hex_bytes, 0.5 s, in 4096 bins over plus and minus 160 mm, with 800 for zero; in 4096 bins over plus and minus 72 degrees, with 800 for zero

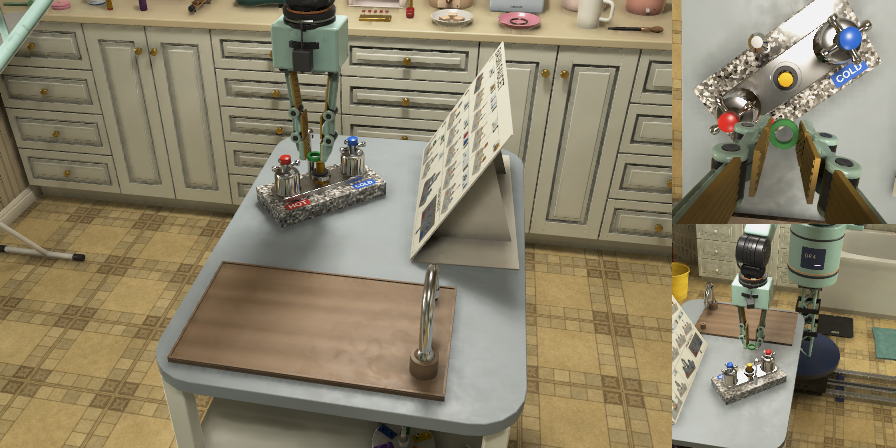R -57 617 1170, -1 100 -2, 97 0 -24, 28. Base. Camera 765, -1 56 83, 100 3 0

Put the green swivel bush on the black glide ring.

A177CB950800800800FFF800800800
